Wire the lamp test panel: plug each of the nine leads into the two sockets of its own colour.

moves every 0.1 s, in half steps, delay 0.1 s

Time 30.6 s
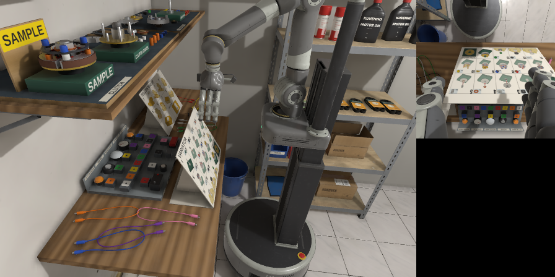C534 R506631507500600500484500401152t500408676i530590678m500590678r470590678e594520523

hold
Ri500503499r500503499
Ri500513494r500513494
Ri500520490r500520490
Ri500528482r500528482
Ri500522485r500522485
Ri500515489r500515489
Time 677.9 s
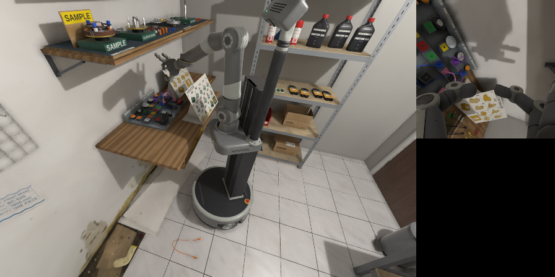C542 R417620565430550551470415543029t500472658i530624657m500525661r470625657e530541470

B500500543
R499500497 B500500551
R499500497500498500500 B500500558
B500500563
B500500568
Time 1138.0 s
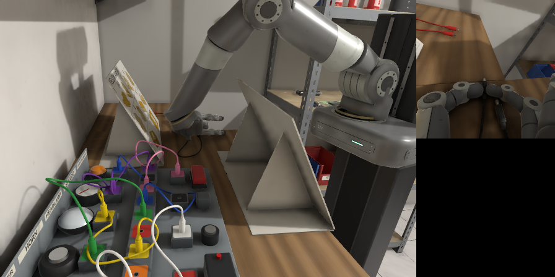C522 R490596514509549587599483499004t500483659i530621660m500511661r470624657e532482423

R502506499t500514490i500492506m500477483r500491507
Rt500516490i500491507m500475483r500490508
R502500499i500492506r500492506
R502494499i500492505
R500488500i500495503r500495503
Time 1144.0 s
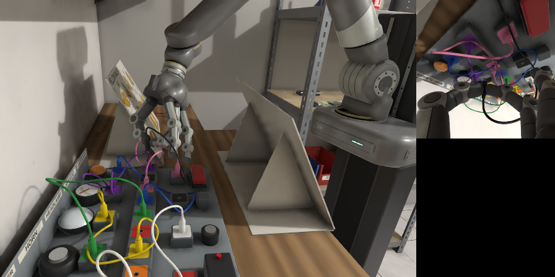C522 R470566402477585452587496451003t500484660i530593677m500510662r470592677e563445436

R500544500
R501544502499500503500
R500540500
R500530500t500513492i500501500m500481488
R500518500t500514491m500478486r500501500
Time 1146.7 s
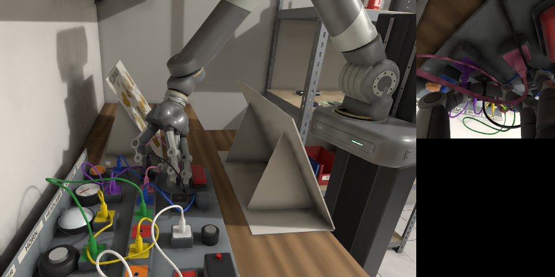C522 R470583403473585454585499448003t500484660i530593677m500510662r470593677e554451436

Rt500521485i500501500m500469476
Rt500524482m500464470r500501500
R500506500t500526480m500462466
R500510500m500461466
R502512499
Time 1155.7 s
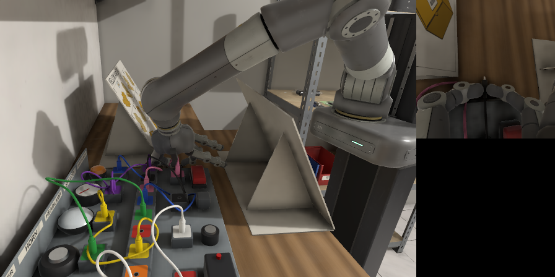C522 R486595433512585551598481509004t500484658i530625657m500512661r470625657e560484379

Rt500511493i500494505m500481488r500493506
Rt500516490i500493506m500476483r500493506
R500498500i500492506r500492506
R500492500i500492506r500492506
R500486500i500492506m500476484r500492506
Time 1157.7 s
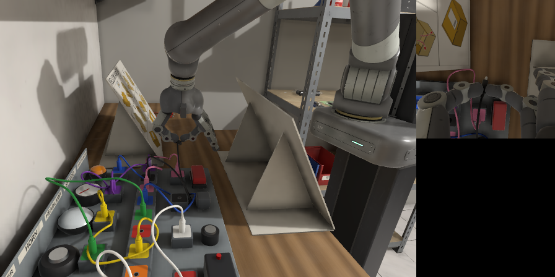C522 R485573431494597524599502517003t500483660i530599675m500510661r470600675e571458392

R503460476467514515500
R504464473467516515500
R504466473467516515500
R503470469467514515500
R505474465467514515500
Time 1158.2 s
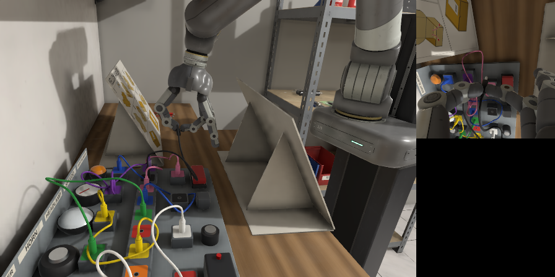C522 R486561422479597492598521498003t500483660i530599675m500510661r470600675e583441412

R506478459466516514500
R508484451466518511500
R509494436466520504500
R510502426468522495500
R511512420468522493500
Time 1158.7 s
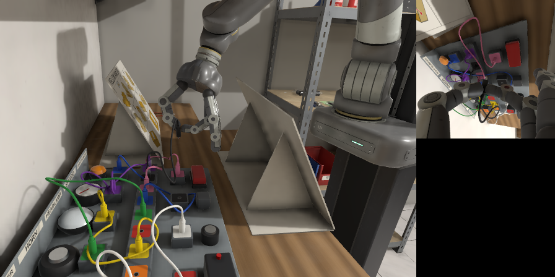C522 R488558406469590468593522472003t500483660i530599675m500510661r470600675e588436422

R512518422468522493500
R514522425470522491500t500522483m500471478
R512522429471520493500
R508520441477516494500
R507514457482512495500
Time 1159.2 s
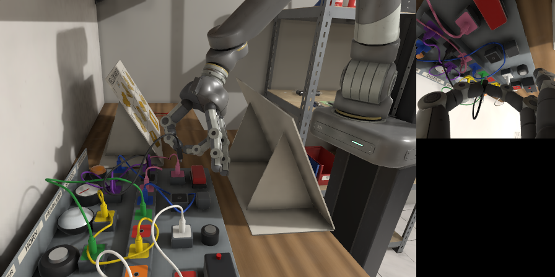C522 R492563386467581452587505450003t500483660i530599675m500510661r470600675e584438420

R504508478489506498500
R503504493
hold
hold
hold
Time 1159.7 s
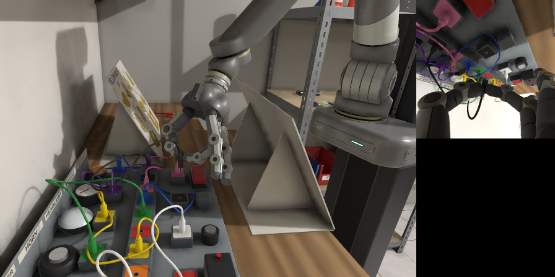C522 R492565383467579449585502448003t500483660i530599675m500510661r470600675e583438419

hold
R499516498503498501500
R501534497507496500500
R501540497509494499500
R501538497509494499500
R500538500507496500500
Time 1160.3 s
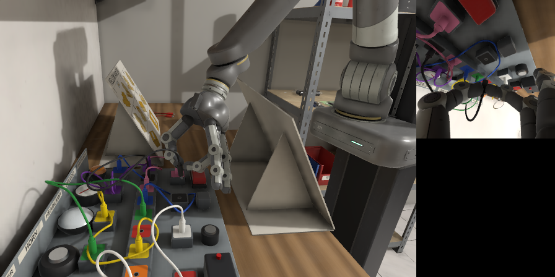C522 R492571382469581451587504450003t500483660i530599675m500510661r470600675e580441416

R501538497507498500500
R499528498m500471479
R500516500
R501508502
hold
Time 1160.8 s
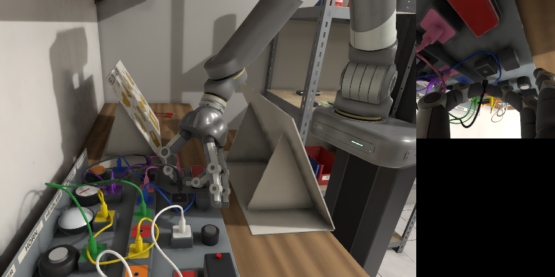C522 R492579382470584455588506452003t500483660i530599675m500510661r470600675e576445411

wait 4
R500498500
hold
hold
hold
R496502505491460508500
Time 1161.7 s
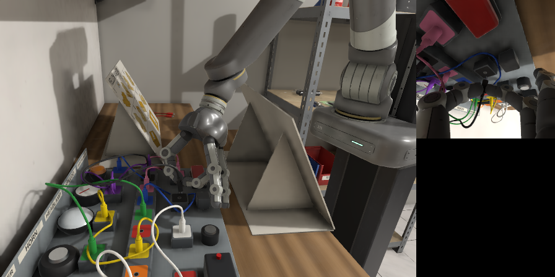C522 R492579382470584454588506452003t500483660i530599675m500510661r470600675e576445411

R492504510484424516500
R489510512486442512500
R498514504493476504500
R503508498t500522484m500470477
hold
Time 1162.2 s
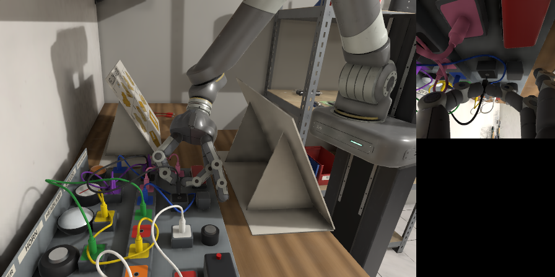C522 R492581383484578439599511488003t500483660i530599675m500510661r470600675e563451414

hold
hold
hold
R500502500
R500504500
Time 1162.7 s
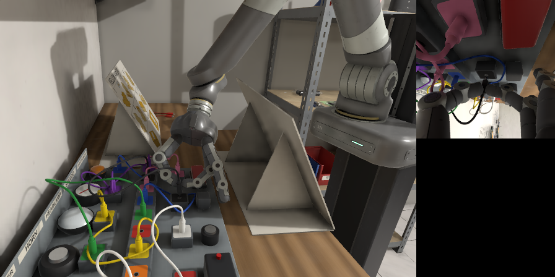C522 R491581383484577439599511488003t500483660i530599675m500510661r470600675e563451414

R499506498
R500508500
hold
hold
hold
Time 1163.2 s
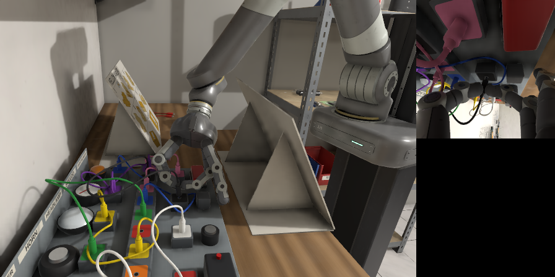C522 R491583383484577439599511488002t500483661i530599675m500509660r470600675e562451414

hold
R503504501
hold
R504506499
R507506500
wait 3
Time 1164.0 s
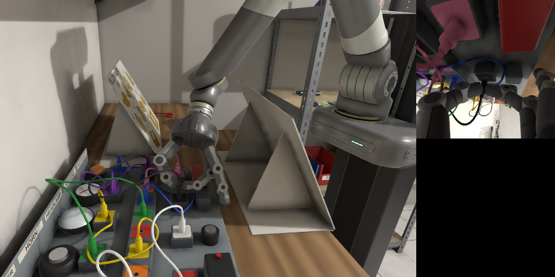C522 R492583383484577439599511488002t500483661i530599675m500508660r470600675e562451414

hold
hold
hold
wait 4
R504502499499504496500
R506504498499508491500
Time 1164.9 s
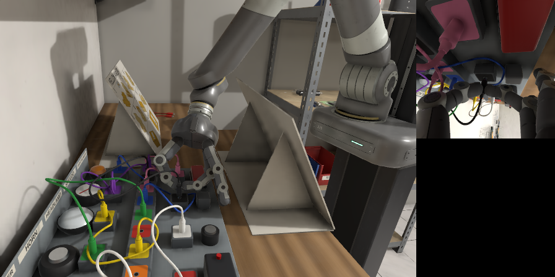C522 R492583383484577439599511487002t500483661i530599675m500508660r470600675e563451414

hold
Rt500524482m500471479
hold
hold
R507504500
R509504499
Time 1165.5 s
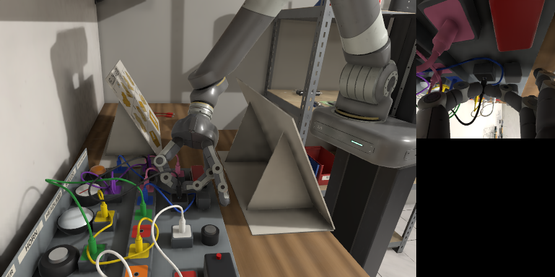C522 R492583383484577439598508484002t500482662i530599675m500508659r470600675e562451414

hold
hold
hold
R507508500t500528479m500468474
R507510500t500530477m500465471
R507512500501500497500t500529477m500467472
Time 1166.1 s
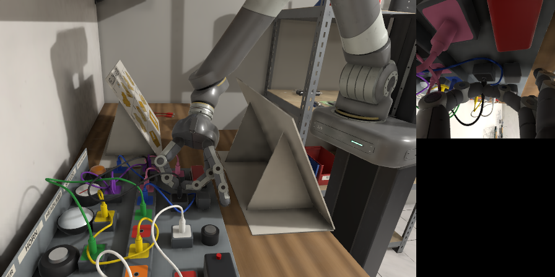C522 R493584383484577439598507484000t500486659i530599675m500503657r470600675e563451414

R500506500t500526480m500469474
R498506501m500468474
R500506500
R500506500
R500504500m500468473
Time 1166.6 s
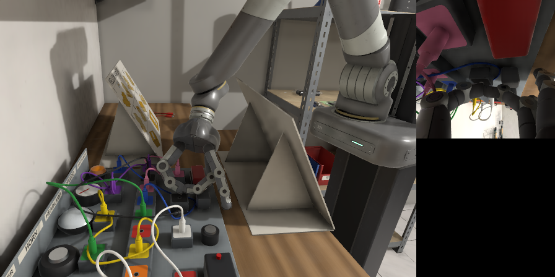C522 R493586383485578439598507484000t500487659i530599675m500504657r470600675e561453413

hold
hold
hold
hold
hold
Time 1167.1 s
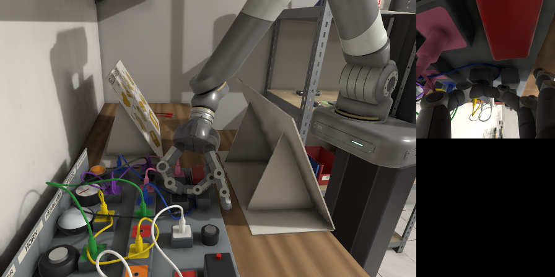C522 R493586383485578439598507484000t500487659i530599675m500504657r470600675e561453413

hold
hold
hold
hold
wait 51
R503486501505496489500t500523482i500502499m500471476r500502499
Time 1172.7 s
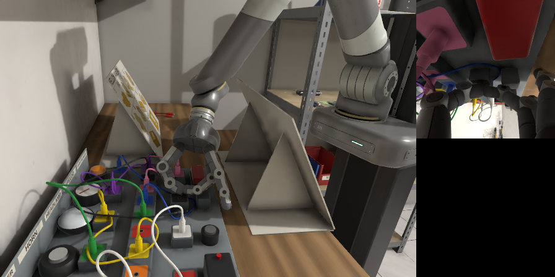C522 R493586383485578439598507484000t500487659i530599675m500504657r470600675e561453413

R503470501511494480500t500512490i500511493m500486489r500511493
R503458501516494482500t500496497i500515491m500508500r500514491
R503454498519496489500t500489499i500522485m500518503r500521485
R504450495523498501500i500518486r500517487
R503448491525498512500i500509492
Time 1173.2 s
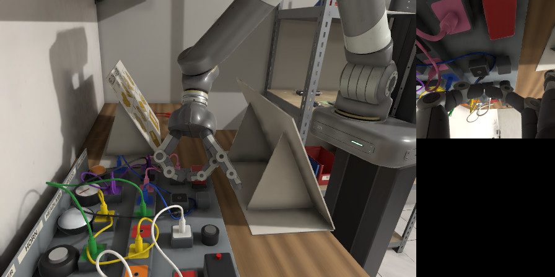C522 R494577383496586449599497488007t500482657i530617664m500513658r470617664e566450412

R503452491523500516500i500505496
R502462492520500515500i500503497
R499480496511500509500i500503497
R501494497i500505496
Ri500505496
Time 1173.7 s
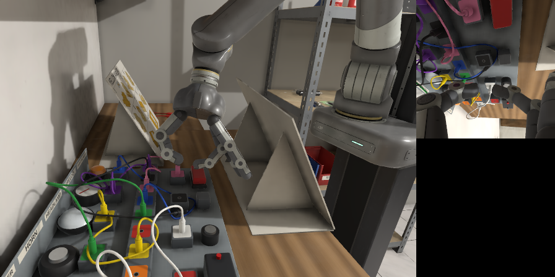C522 R495567381486592464599511489022t500476658i530619662m500521660r470624657e581442410

R500500500i500505496
Ri500504496
hold
R500502500i500502498
Ri500504496
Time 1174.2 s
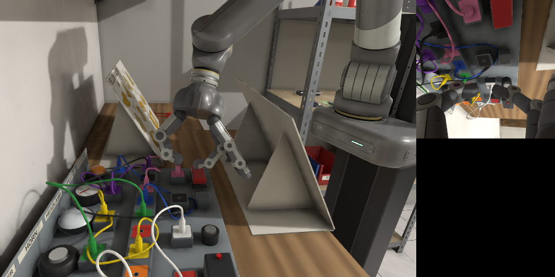C522 R494567381486592464599511489022t500476658i530621660m500521660r470624657e582442410

Ri500503497
R501500502i500504496
hold
R500500500
R502488499500504500500
R502466499498508504500
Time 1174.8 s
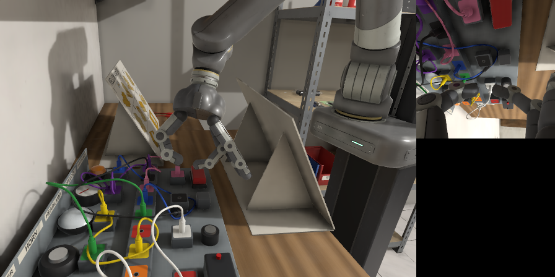C522 R495567381486592464599511488022t500476658i530621660m500521660r470624657e582442410

R503438498493520507500
R507414496488536508500
R503408479483548504500
R488418457477556499500
R472456441478560486500
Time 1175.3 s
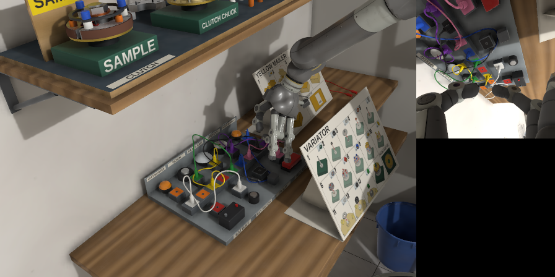C534 R528668503449586499518510402022t500476658i530621660m500521660r470624657e629556452

R429506487468560495500
R436552492465558485500
R456580500464558477500
R475594506472554473500
R485604507485548472500
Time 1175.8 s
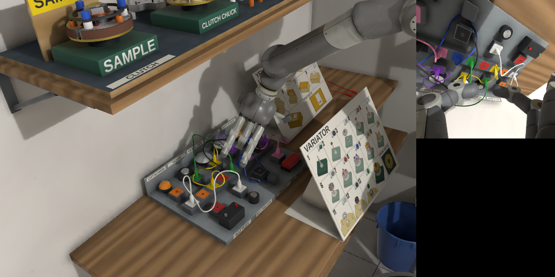C534 R515679501461592498466484407022t500476658i530621660m500521660r470624657e610565446

R489598505490536475500
R494580503490520483500
R498550504491508493500
R500520502
R502502498498500500500
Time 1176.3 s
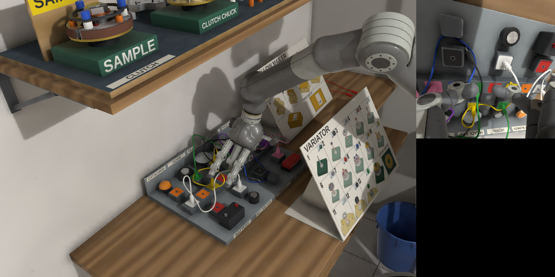C534 R513700502477597496443483419022t500476658i530621660m500521660r470624657e590582445

hold
hold
R500500502
hold
R500510502500502500500
R502530502500504502500
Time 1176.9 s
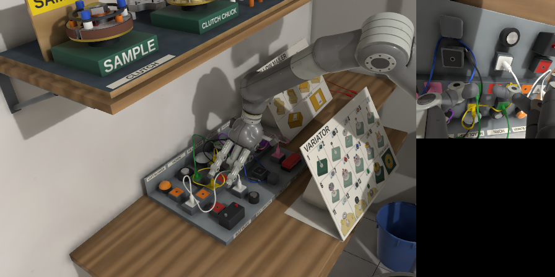C534 R513700502477597496443483419022t500476658i530621660m500521660r470624657e589582445

R504546504502506502500
R503548506502506500500
R502538504500504500500
R502526502
R502514500
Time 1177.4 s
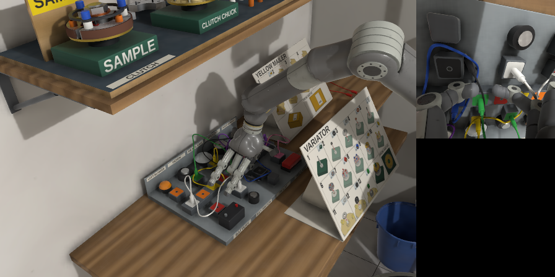C534 R513710503476597497440483422022t500476658i530621660m500521660r470624657e585586446

hold
hold
hold
Rt500505500i500503497m500495500
hold
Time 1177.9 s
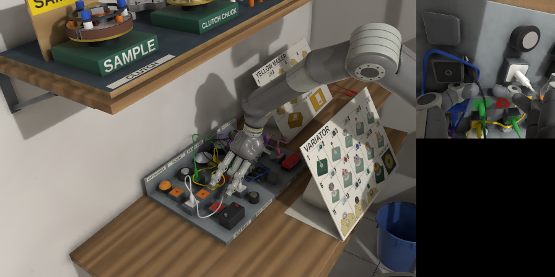C534 R514712503476597497440483422022t500476658i530621660m500522660r470624657e585587446

Rm500495500
Rt500504500i500504496m500494500
Rm500495500
Rt500503500m500494500
Rt500504500m500494500
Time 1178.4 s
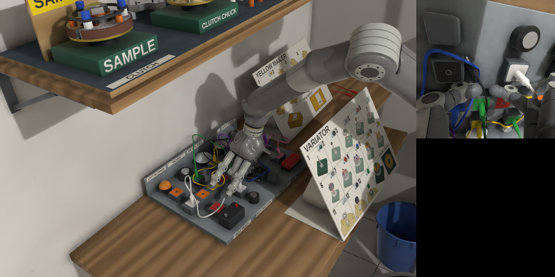C534 R514712503476597497440483422010t500482658i530620661m500515661r470624657e585587446

Rt500504500m500494500
Rt500504500m500494500
Rt500504499m500494499
Rt500505499m500494499
Rt500505499m500494499
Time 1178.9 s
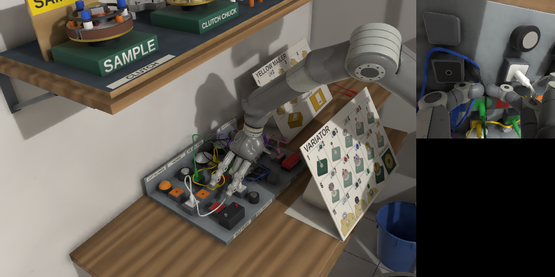C534 R514712503476597497440483422000t500485659i530620661m500509661r470624657e585587446

Rt500501499m500497498
Rt500503498i500503498m500493496r500497503
Rt500506496i500498501m500490494r500493506
Ri500494505
R500498500i500492506r500492506
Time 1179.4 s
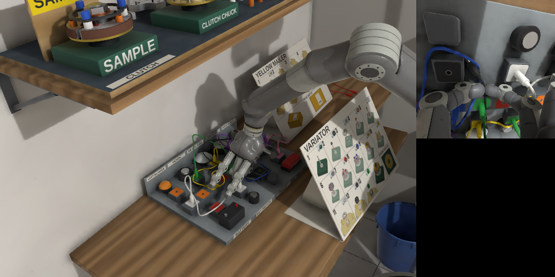C534 R514712503476597497440483422000t500487658i530619662m500506661r470621661e585587446

R500492500i500492506r500492506
R500486500i500492506r500492506
R500482500i500492505r500492505
R500478500i500493504r500492505
R500472500i500497502r500492505
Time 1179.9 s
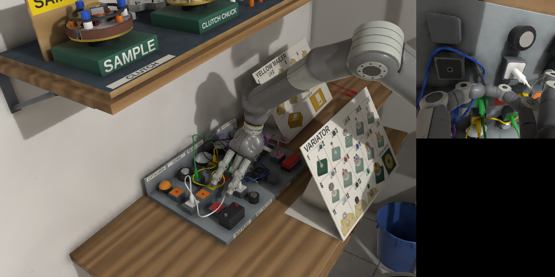C534 R514709503476597497440483422000t500487658i530607670m500506660r470609669e586585446

R500476500i500496502r500492505
R500488500i500495503
Ri500497502r500496502
Ri500497501
Ri500499500
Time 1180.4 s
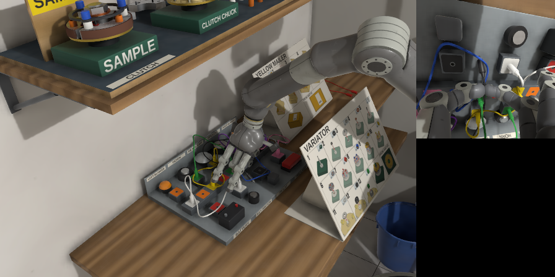C534 R514705503476597497440483422000t500487658i530602674m500506660r470600674e588584445

Rr500499500
R496502498i500497501r500498501
R491510491i500496502r500498501
R489520485i500496502r500497501
R487532485i500496502r500498500
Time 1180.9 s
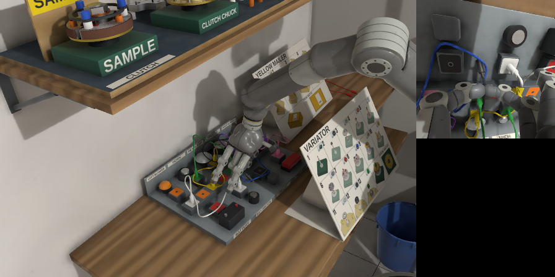C534 R513706502476597497440483422000t500487658i530598675m500506660r470598675e587585445

R491530489r500498500
R496516496r500499500
Ri500499500
hold
hold
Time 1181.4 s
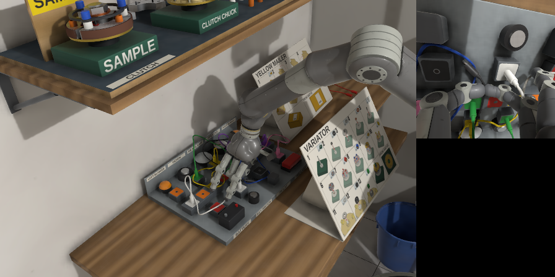C534 R511711500476597497440483422000t500487658i530594677m500506660r470595676e585587444

hold
hold
hold
Rt500504498i500503498m500494496r500503499
Rt500498499i500515492m500502498r500513493
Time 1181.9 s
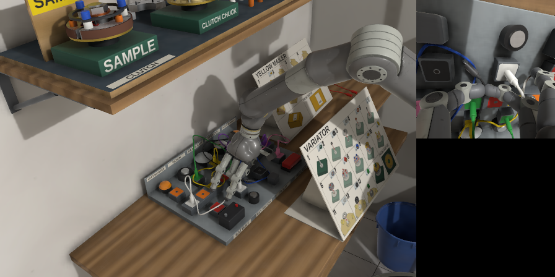C534 R511711500476597497440483422000t500487658i530594676m500506660r470595676e585587444

Rt500491500i500526484m500512499r500524486
Rt500489500i500522487m500515500r500521487
Rt500489500i500515489m500515500r500516489
Rt500494500i500509493m500512501r500510492
Rm500508500
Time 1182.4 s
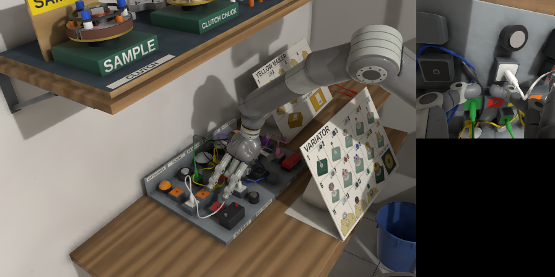C534 R511711500476597497440483422020t500477658i530620661m500521660r470620661e585588444

Rm500503500
Ri500501499m500498500
Rm500496500
hold
hold
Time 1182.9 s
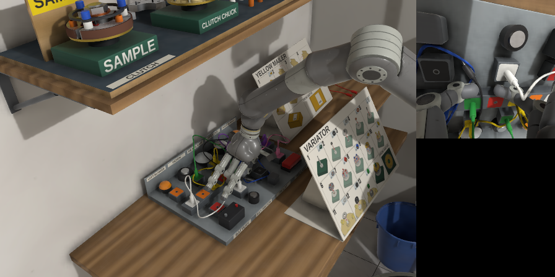C534 R511711500476597497440483422025t500476657i530624657m500524660r470625657e585588444

Rt500501500
hold
hold
R500498500
hold
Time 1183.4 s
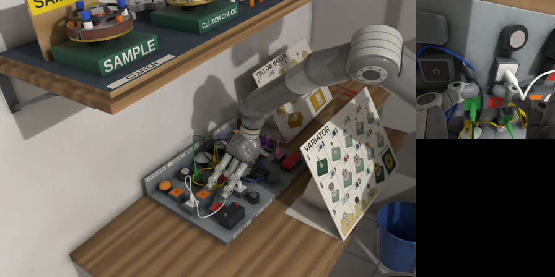C534 R511711500476597497440483422022t500476658i530625657m500522660r470625657e585588444

hold
hold
R500482502
R500464502m500499500
R500454500
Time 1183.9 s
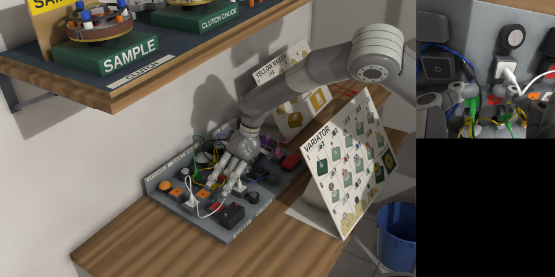C534 R511707500476597497440483422022t500476658i530625657m500522660r470625657e586586444

R500456500
R500472498
hold
Rm500501500
R500502502
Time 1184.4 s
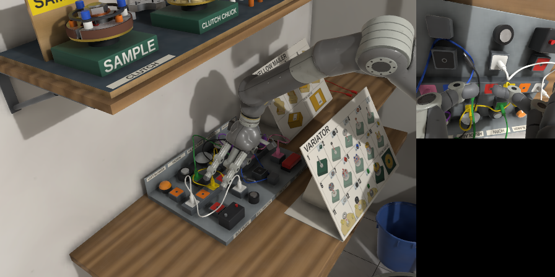C534 R511701500476597497440483422021t500476658i530625657m500521660r470625657e589583443

hold
hold
R502522502
R504542504
R502548502
R500540500
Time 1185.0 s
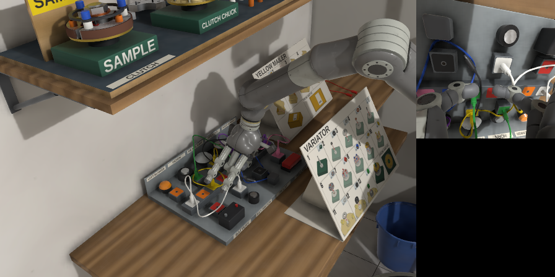C534 R511706501476597497440483422022t500476658i530625657m500522660r470625657e587585444

R504526502
R505514507
hold
R504500504m500499500
R502500502
